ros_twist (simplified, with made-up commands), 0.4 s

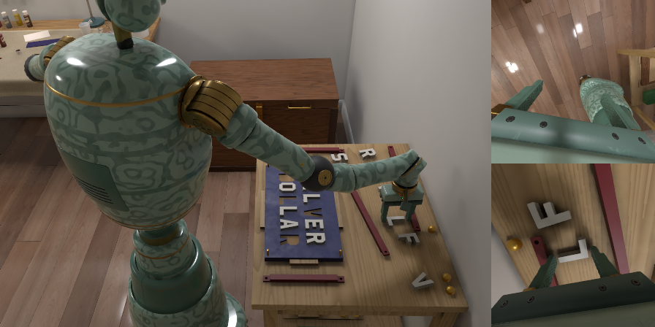R 390 -619 20, 0 0 -100, -56 83 0, 65. L 349 383 73, 0 0 -100, 0 -100 0, 110. Base. Camera -609 -770 1055, 62 43 -65, 54 -84 -5

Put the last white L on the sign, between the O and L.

right_twist: {linear: {x: 0.001, y: 0.000, z: 0.000}, angular: {x: 0.00, y: 0.00, z: -0.02}}
right_gripper: {position: 0.025}
left_twist: {linear: {x: 0.000, y: 0.000, z: 0.000}, angular: {x: 0.00, y: 0.00, z: 0.00}}
left_gripper: {position: 0.110}
cmd_vel: {linear: {x: 0.000, y: 0.000}, angular: {z: 0.000}}
